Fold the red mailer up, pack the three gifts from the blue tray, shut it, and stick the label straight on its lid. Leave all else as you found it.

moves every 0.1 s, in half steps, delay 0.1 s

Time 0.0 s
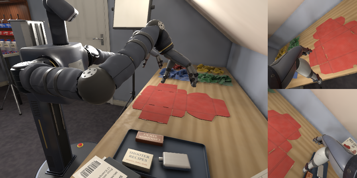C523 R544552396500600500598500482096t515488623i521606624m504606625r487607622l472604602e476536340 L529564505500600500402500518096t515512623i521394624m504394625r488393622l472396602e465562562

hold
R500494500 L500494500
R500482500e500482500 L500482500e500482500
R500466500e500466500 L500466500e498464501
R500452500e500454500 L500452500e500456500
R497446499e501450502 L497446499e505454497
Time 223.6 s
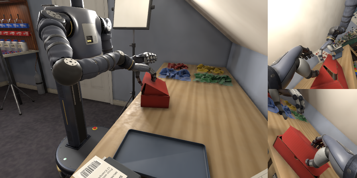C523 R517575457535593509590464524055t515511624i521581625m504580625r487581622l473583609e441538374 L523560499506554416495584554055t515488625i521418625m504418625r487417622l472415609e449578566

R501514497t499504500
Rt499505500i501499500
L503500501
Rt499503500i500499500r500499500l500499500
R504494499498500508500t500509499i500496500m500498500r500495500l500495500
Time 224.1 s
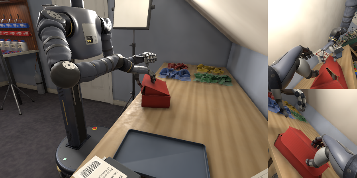C523 R517576457536593510590462523055t515512625i521581625m504581625r487581622l473582609e440539374 L523560499506554416495584554055t515488625i521418625m504418625r487417622l472415609e449578566

R512480499495500518500e540460502
R514472500495500521500r500496500l500496500
R514476500495500518500i500495500m500497500r500497500l500498500
R510486500i500494500l500498500
R507494500t500507500r500498500
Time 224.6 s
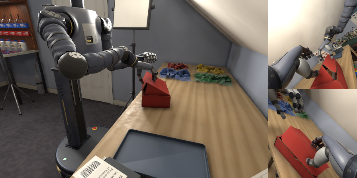C523 R519571457524597506594475524049t515515624i521579625m504578625r487575622l473577609e449531375 L523560499506554416494584554055t515488625i521418625m504418625r487417622l472415609e449578566

R504502499501500494500m500498499r500498500l500498500
R504504499502500489500
R503506501505500482500t500508499i500494499m500498499r500498500l500498500
R501508502506500474500
R498508501506500477500t501507499m500498500l500498500
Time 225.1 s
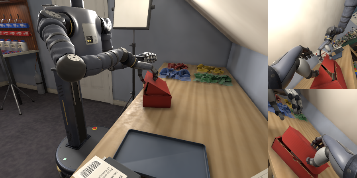C523 R520572457537592510589461523043t514518624i521577625m504575624r488572622l473574609e444535374 L523560499506554416494584554055t515488625i521418625m504418625r487417622l472415609e449578566

Ri499495500r500499500
Rr500499500
Ri500494500m500499501r500498500l500499500
Rm500498500
Rt501506499l500498500 L511498505515504511500
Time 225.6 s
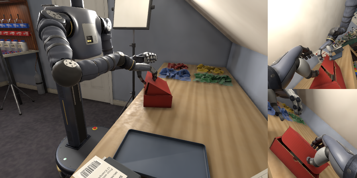C523 R520572457540591510588458523041t515519624i521576626m504574625r488570622l473572609e442537374 L523560499506554416495584554055t515488625i521418625m504418625r487417622l472415609e449578566

R503502501t501507500i500494499r500499500 L530496511540510531500
R506502501499500503500 L545494516555510542500
L549496515556506546500
R504502499499500503500t501507499i499496499 L549498508551502543500
R503502498i499495499m500498500r500499500l500499500 L547500502546498539500
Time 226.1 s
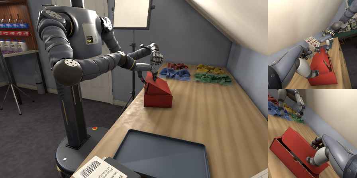C523 R521572457539592510589460523039t515519625i521574625m504573624r488569621l473571609e443537374 L532560503477581446475548584055t515488625i521418625m504418625r487417622l472415609e475565579

Rt501506499i500496500 L548502499540496533500
R506502498t501504499i500497500m500499500 L551504497535496527500
R506502498498500501500 L552504494531496520500
Rt500503500i500498500 L552506491526496516500
Rm500500501 L551508489520498511500
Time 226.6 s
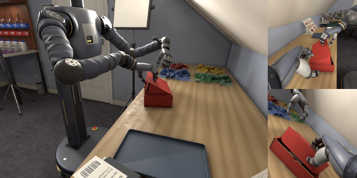C523 R521572457538592510589460523040t516519624i521574625m504572625r488568621l473570609e443537374 L545562503457586472465513593055t515488625i521418625m504418625r487417622l472415609e495553575

L551510489513500505500
R503502498t500503500i500499500 L551528468509512492500
L554554434508532473500
R503502498501500502500 L548578407507548461500
L534594394504554456500
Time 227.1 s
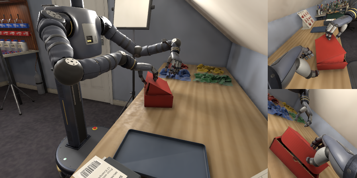C523 R522572457538592510589461523041t515518625i521574626m504573626r488568621l473570609e444536374 L559573491465593488485507599055t515488625i521418625m504418625r487417622l472415609e507546557

L517590408502546464500
R503502501 L500574437500528483500
L492556460498512494500
R501502502t499503499 L489544474499506498500
R500504500 L487528485
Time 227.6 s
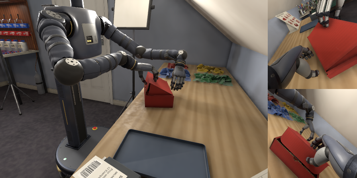C523 R522572457538592510589461523041t515518625i521574626m504573626r488568621l473570609e444536374 L560591476478597496510507599055t515488625i521418625m504418625r487417622l472415609e509546540

L481514494
R498508501499500496500 L483504500
R494518499502502489500
R492524498504500485500
R493522497504500488500
